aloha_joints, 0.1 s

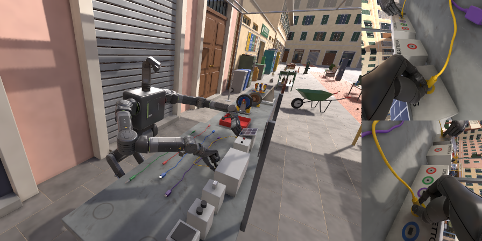R joints 80 42 -82 84 88 -34 -67, 633 -135 61, 67 -1 -74, 1 100 0, 0, tips 23 37 123, 16 57 126, 6 45 62, -10 43 56, -22 42 51. L joints 74 53 -67 63 117 -55 -110, 640 342 65, 64 -2 -77, 2 100 -1, 0, tips 16 -40 122, 17 -52 124, 7 -44 66, -10 -42 58, -22 -41 53. Torso joints 270. Base. Camera 855 -923 653, -47 80 -38, 85 53 5
[1.283, 0.920, -1.170, 1.104, 2.049, -0.964, -1.920, 0.00, 0.016, -0.040, 0.122, 0.017, -0.052, 0.124, 0.007, -0.044, 0.066, -0.010, -0.042, 0.058, -0.022, -0.041, 0.053, 1.389, 0.730, -1.433, 1.470, 1.543, -0.599, -1.162, 0.00, 0.023, 0.037, 0.123, 0.016, 0.057, 0.126, 0.006, 0.045, 0.062, -0.010, 0.043, 0.056, -0.022, 0.042, 0.051, 0.270, 0.000, 0.000, 0.000]

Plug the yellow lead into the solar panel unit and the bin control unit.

[1.286, 0.921, -1.174, 1.110, 2.041, -0.962, -1.909, 0.00, 0.015, -0.035, 0.124, 0.016, -0.057, 0.125, 0.006, -0.044, 0.070, -0.010, -0.041, 0.062, -0.022, -0.041, 0.055, 1.392, 0.736, -1.440, 1.489, 1.508, -0.590, -1.123, 0.00, 0.023, 0.041, 0.122, 0.016, 0.054, 0.125, 0.006, 0.045, 0.062, -0.010, 0.043, 0.055, -0.022, 0.042, 0.051, 0.270, 0.000, 0.000, 0.000]
